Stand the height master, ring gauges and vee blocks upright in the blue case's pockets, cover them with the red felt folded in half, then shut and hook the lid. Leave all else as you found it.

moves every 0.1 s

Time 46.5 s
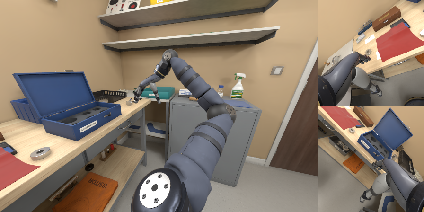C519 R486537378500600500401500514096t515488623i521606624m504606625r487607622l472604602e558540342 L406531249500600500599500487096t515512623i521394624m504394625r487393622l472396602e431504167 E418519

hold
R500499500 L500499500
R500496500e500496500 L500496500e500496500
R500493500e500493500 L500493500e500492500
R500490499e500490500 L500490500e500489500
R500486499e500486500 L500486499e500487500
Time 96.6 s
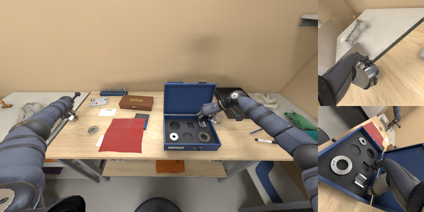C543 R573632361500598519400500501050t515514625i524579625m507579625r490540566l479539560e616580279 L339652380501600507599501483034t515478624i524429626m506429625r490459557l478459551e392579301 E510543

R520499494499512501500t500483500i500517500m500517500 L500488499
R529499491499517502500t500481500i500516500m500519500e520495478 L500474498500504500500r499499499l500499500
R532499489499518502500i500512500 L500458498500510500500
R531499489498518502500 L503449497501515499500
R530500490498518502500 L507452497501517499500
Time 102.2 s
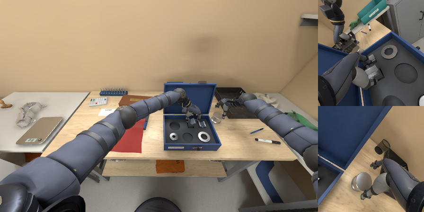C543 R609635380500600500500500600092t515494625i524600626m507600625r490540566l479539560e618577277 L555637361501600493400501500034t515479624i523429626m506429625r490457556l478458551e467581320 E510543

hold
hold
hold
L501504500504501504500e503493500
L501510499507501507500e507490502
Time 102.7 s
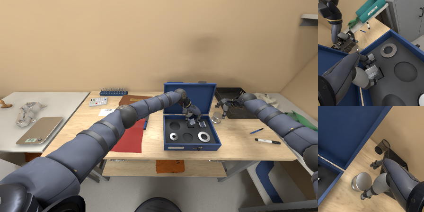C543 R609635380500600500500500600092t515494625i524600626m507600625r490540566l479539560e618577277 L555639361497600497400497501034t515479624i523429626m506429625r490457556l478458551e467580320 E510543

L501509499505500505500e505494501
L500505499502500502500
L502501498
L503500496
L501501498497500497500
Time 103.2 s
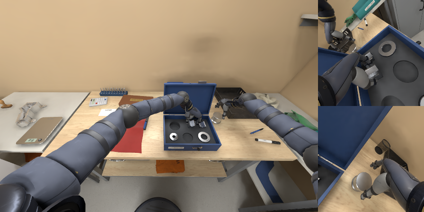C543 R609635380500600500500500600092t515494625i524600626m507600625r490540566l479539560e618577277 L555642360494600500400494501034t515479624i523429626m506429625r490457556l478458551e469579320 E510543

L499504500494500494500
L497508502494500494500
L496510503
L498506502499500498500e502501499
hold
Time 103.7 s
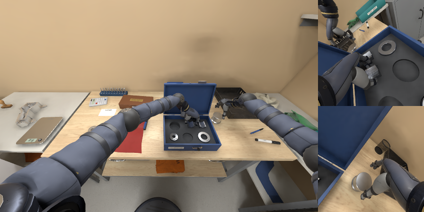C543 R609635380500600500500500600092t515494625i524600626m507600625r490540566l479539560e618577277 L555646361502600493400502501034t514479624i523429626m505429625r490457556l478458551e470583318 E510543

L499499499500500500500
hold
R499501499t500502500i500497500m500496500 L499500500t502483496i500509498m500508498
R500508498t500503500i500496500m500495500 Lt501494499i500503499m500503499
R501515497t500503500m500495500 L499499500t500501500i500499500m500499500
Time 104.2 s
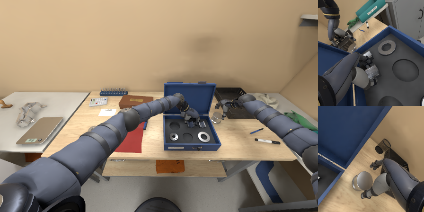C543 R609638380500600500500500600085t515496625i524597626m507596625r490540566l479539560e618577277 L555646361501600493400501501036t515479624i523428626m506428625r490457556l478458551e470583319 E510543

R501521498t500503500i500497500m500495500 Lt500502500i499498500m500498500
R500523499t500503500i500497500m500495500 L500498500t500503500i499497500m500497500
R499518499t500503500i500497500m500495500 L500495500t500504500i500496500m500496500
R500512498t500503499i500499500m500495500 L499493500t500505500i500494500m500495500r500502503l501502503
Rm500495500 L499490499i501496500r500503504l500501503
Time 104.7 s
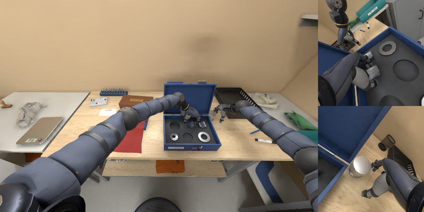C543 R609647379500600500500500600076t515501625i524595626m507589625r490540566l479539560e616582277 L554644361501600493400501501046t514484624i523423626m506423625r490458557l478459552e469582319 E510543

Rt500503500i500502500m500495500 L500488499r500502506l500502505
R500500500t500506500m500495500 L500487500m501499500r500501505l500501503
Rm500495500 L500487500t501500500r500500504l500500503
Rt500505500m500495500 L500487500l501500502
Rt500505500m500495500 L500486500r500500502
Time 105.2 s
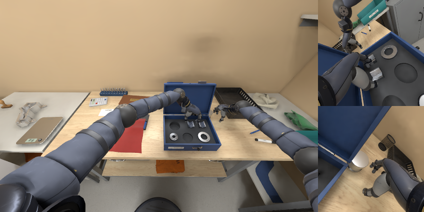C543 R609647380500600500500500600065t515508624i524597626m506580625r490540566l479539560e616582277 L554636361501600493400501501050t515486624i524421626m507421625r490460564l478460558e467579321 E510543

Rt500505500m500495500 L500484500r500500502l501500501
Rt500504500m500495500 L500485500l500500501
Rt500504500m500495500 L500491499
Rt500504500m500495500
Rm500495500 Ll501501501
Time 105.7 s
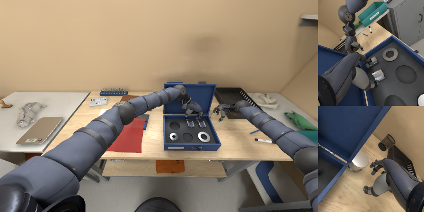C543 R609647380500600500500500600055t515515624i524597626m506572625r490540566l479539560e616582278 L555631361501600493400501501050t515486624i524421626m507421625r490460566l478460559e466577322 E510543

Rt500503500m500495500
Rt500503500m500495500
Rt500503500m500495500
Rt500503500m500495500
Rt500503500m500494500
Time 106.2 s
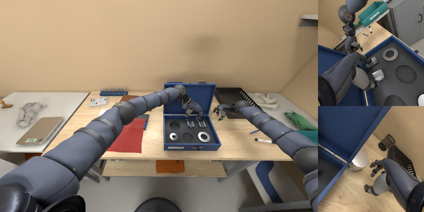C543 R609647380500600500500500600046t515519624i524597626m506564626r490540566l479539560e616582278 L555631361501600493400501501050t515486624i524421626m507421625r490460566l479461560e466577322 E510543

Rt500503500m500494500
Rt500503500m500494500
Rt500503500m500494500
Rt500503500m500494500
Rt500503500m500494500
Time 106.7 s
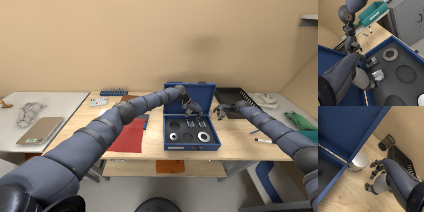C543 R609647380500600500500500600037t515523624i524597626m506554626r490540566l479539560e616582278 L555632361501600493400501501050t515486624i524421626m507421625r490460566l479461560e466577322 E510543

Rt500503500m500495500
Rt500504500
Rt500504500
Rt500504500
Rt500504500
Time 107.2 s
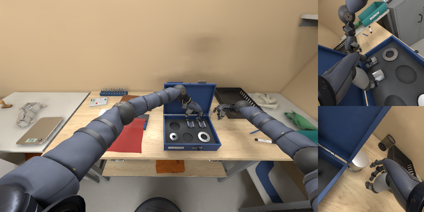C543 R609647380500600500500500600029t515529624i524597626m506550626r490540566l479539560e616582278 L555631361501600493400501501050t515486624i524421626m507421625r490460566l479461560e466577322 E510543

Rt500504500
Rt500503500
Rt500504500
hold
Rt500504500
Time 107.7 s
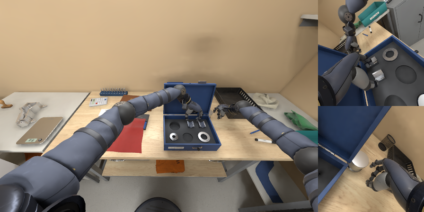C543 R609647380500600500500500600024t515534624i524597626m506550626r490540566l479539560e616582278 L555631361501600493400501501050t515486624i524421626m507421625r490460566l479461560e466577322 E510543

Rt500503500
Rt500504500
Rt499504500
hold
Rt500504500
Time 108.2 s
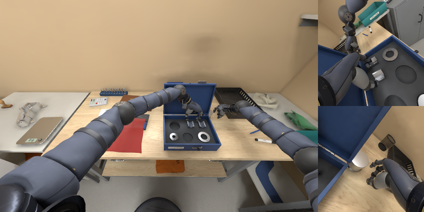C543 R609647380500600500500500600019t515539625i524597626m506550626r490540566l479539560e616582278 L555631361501600493400501501050t515486624i524421626m507421625r490460566l479461560e466577322 E510543

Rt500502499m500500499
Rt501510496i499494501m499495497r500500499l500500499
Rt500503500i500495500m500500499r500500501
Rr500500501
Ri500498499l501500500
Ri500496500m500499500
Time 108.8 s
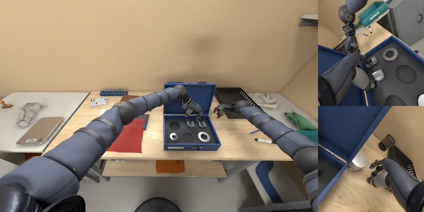C543 R609647380500600500500500600014t516543625i524591625m507552625r490540566l478539559e616582278 L555631361501600493400501501050t515486624i524421626m507421625r490460566l479461560e466577322 E510543

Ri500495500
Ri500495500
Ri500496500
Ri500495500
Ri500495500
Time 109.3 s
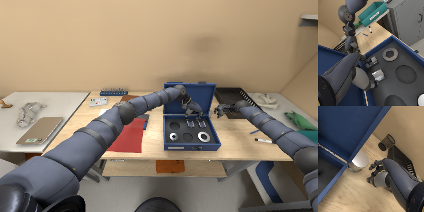C543 R609647380500600500500500600010t516543625i524584625m507552626r490540566l479539559e616582278 L555631361501600493400501501050t515486624i524421626m507421625r490460566l479461560e466577322 E510543

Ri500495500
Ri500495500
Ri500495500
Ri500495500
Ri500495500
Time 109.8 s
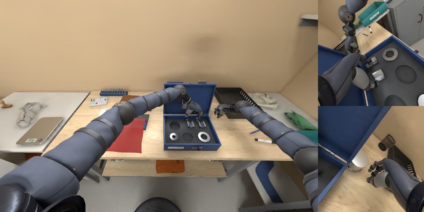C543 R609647380500600500500500600006t516543625i524575625m507552626r490540566l479539559e616582278 L555631361501600493400501501050t515486624i524421626m507421625r490460566l479461560e466577322 E510543

Rt499499499i500492500m500501499
R500500501t499484499i500493500m500515500
R500499504500500501500t500480500i500504500m501521500
R499499508500500502500t500471500i500515500m500521500
R499500510500500502500t500472500i500522500m499524500
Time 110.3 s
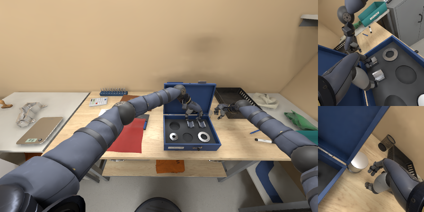C543 R609647381498600500500500600037t515522625i524576626m507572626r490540566l479539559e614582279 L555631361501600493400501501050t515486624i524421626m507421625r490460566l479461560e466577322 E510543

R499500512500500503500t500472500i500524500m499528500
R499499513500500503500t500479499i500519499m500525499
R499499513500500503500t500487499i500511499
R499499512500500503500i500505499
R499500508
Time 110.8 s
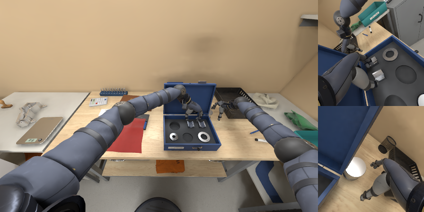C543 R608647388492600500500500600096t515490624i524603625m507603625r490540566l479539559e606582287 L555631361501600493400501501050t515486624i524421626m507421625r490460566l479461560e466577322 E510543

R500500505501500501500
L500499500
hold
hold
hold
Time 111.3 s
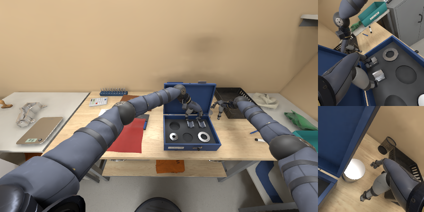C543 R608647389491600500500500600096t515490624i524604625m507604625r490540566l479539559e604582288 L555631361501600493400501501050t515486624i524421626m507421625r490460566l479461560e466577322 E510543

R497500500t500502500i500499500m500498500
R486500500t500507501i500493501m500494501e504497499
R475500500499501500500t500507501e503498498
R472499500t500506500i500494500m500495500e501500500
R474500500t500504500i500496500m500496500e500501499
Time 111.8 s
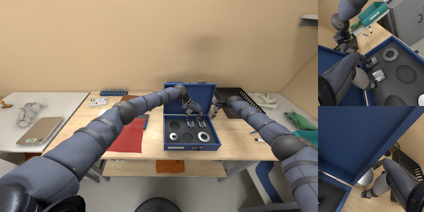C543 R598647389492600500501501600082t515499624i524595626m506597625r490540566l479539559e605582288 L555631361501600493400501501050t515486624i524421626m507421625r490460566l479461560e466577322 E510543

R482500500t500504500i500496500m500496500
R490500500t500505500i500495500m500495500
R496500500m500495500
Rt500504500i500496500m500495500
Rt500504500i500495500m500495500
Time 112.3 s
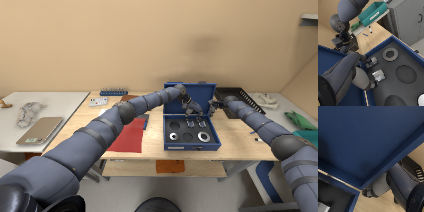C543 R594647390492600500501500600069t515505624i524589626m506589626r490540566l479539559e605582288 L555631361501600493400501501050t515486624i524421626m507421625r490460566l479461560e466576322 E510543

Rt500504500m500495500
Rt500504500i500501500m500495500
Rt500499500i500501500m500495500
Rm500495500
Rt500507500i500497500m500497499r500500499
Rt501522499i499490500m500491498r500500497l500500498
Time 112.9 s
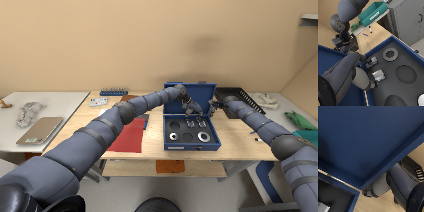C543 R594647390491600500501501600064t515506624i524588625m506583626r490540566l479539559e605582288 L555631361501600493400501501050t515486624i524421626m507421625r490460566l479461560e466576322 E510543

Rt502534495i499484499m500485496
Rt502537493i499483499m499483496r500500497l501500497
Rt502537492i499480498m499482495r500500497
Rm500482496r500500497l501501498
Rr500500497l500500498
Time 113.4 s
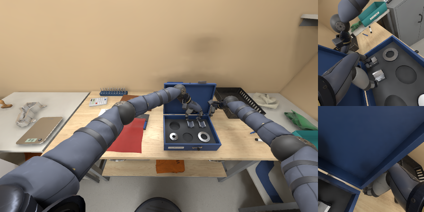C543 R594647389491600499501501600059t515510625i524586625m506581625r490540562l479539556e605582288 L555631361501600493400501501050t515486624i524421626m507421625r490460566l479461560e466576322 E510543

R500497500r500500497l500500498 L496500500t500504500i500496500m500496500
R502495500 L477500499500497500500t500512500i500487500m500487500e469498506
R505492500r500501497l500501498 L455500499500494500500t500516500i500484500m500484500
R511490499 L444499499501493500500
R517488498 L443499497500493500500
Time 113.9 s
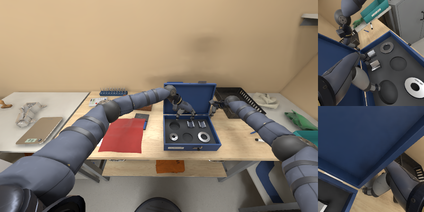C543 R597647388492600498501502600059t516510625i524586625m507581625r490541557l479540552e606581286 L539631361502600494400501494081t515501625i524405626m507405625r490460566l479461560e446577323 E510543

R522486495r500501499l500501499 L445499496500494501500
R524484492 L447499496500494501500e447496492
R520473489 L446498496500493500500e449495489
R514463488501499500500r499501499l500501499 L444498496500493500500e451494486
R505452491501497500500 L444499496501494501500
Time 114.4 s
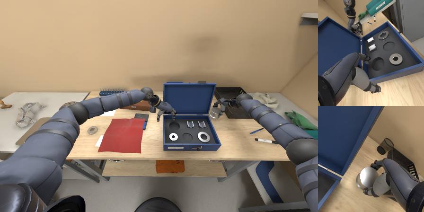C543 R607641385492600499501501600059t514510625i524586625m506581625r490542557l478541551e612578281 L512631360502600494402501482084t515503624i524404626m507404625r490460566l479461560e416575318 E510543

R500448492501494500500 L444500496501494501500
R500449485501492501500 L445499497500493500500
R503457471500491501500e525484475 L445499498500493500500
R506472456500491500500e530490462 L446499497500493501500
R505484447500492500500e531492453 L446498496501493501500
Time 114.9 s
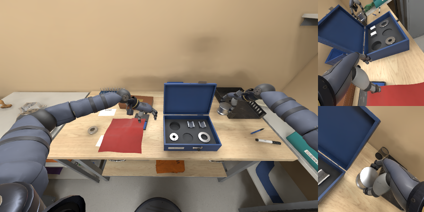C543 R609619376492600499488500599059t514510625i525586625m506581625r490542556l478542551e625571270 L483632359502600496405500470084t515503624i524404626m507404625r490460566l479461560e394572305 E510543

R497493444500491500500e526495455 L445498496501494500500
R484494450500489501500e519496461 L445500496500494500500
R465494465500489501500e510496478 L444500498500493500500
R451494482499490501500e502498496 L444500498500493500500
R443495496499490501500e494503514 L444500499500493501500
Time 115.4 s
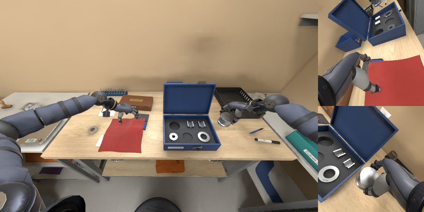C543 R601618353493600498470500595059t513509625i525586625m506581625r490542556l478542551e633569255 L453631359502600497409500458084t515503624i524404626m507404625r490460566l479461560e378568290 E510543

R443495503500491500500e490505522 L444501499501493501500
R444495506500492500500e487505526 L445500498501494500500
R445494506500493501500e484505529 L446499497500494500500
R445493506500493501500e482506529 L446499497500493501500
R444494506500493500500e480505530 L445500497501493501500
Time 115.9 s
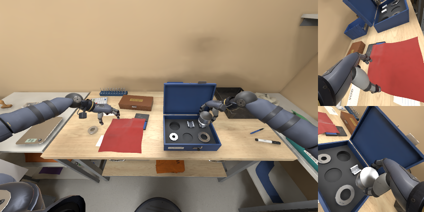C543 R568619355493600495454501589059t514509625i525586625m506581625r490542556l478542551e626573268 L420631358501600498416500446084t515503624i524404626m507404625r490460566l479461560e371562276 E510543

R444494507501492500500e478503530 L445500497501493500500
R445494507501492501500e476502530 L446500497500493500500
R447494506500493501500e474503529 L447502498500493501500
R449497505500493500500e472503528 L451507497501493501500
R455504505501492500500e473505523 L462518497501493501500
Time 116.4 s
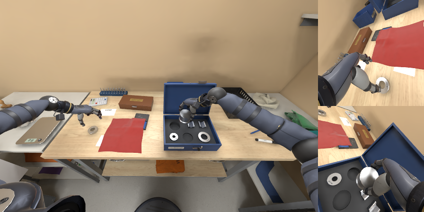C543 R539619359494600494442501582059t514509625i525586625m506581625r490542556l478542551e612575284 L392633357500600499424500435084t515503624i524404626m507404625r490460566l479461560e368559269 E510543

R464511504501492500500e476508517 L476528498501494501500
R479520502500494501500e484512508 L490525499501496500500
R493524500500495501500e492513501 L497515498500497500500
R501518498501497500500e497508499 L501505498
R501507497e499503500
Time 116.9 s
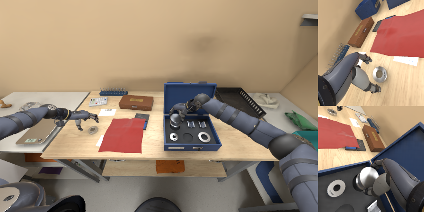C543 R529632360495600494434501575059t514509625i525586625m506581625r490542556l478542551e604581288 L385644357500600499429500429084t515503624i524404626m507404625r490460566l479461560e369562270 E510543

R500498498501499501500
hold
R499493499
hold
hold
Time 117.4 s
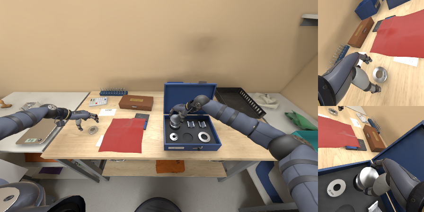C543 R529632360494600494433500574059t514509625i525586625m506581625r490542556l478542551e604582288 L386643357500600499429500430084t515503624i524404626m507404625r490460566l479461560e369562270 E510543

hold
R500493497 L500499497
L500499497
R500493497
L500498498
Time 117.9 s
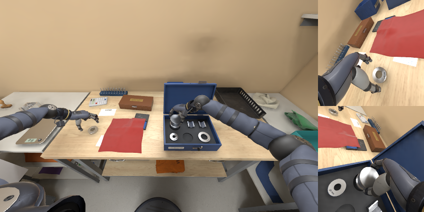C543 R529632360494600494433500574059t514509625i525586625m506581625r490542556l478542551e604582288 L386643356500600499429500430084t515503624i524404626m507404625r490460566l479461560e369562270 E510543

hold
hold
R499500498500500498500
R499506498500500496500
R499506498
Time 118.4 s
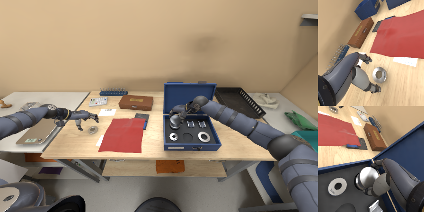C543 R529635360497600494433502574059t514509625i525586625m506581625r490542556l478542551e603582288 L386643356500600499429500430084t515503624i524404626m507404625r490460566l479461560e368561270 E510543

R499501498
R498497497
R498496496 L500499498
R499496498498500503500
R502499501496500505500
